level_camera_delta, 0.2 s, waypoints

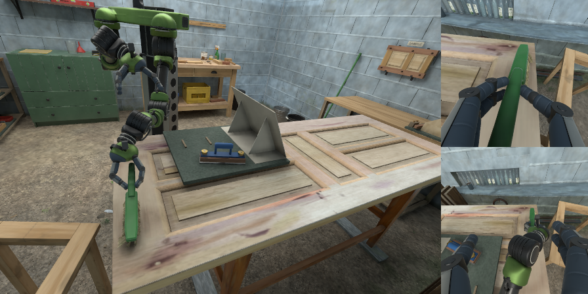R -265 213 728, 42 57 -70, -86 0 -51, 124, tips 0 -71 146, 12 70 147, -12 70 146. L -252 478 518, 38 61 -69, -89 3 -45, 15, tips 0 15 143, 12 -18 147, -12 -17 146. Base. Camera 1373, 5 51 86, 100 -10 0

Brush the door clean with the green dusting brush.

R500500500500500500501t500500500i500501500m500500500 L578502553500499499485t500476488i500522490m500526487 B500500500
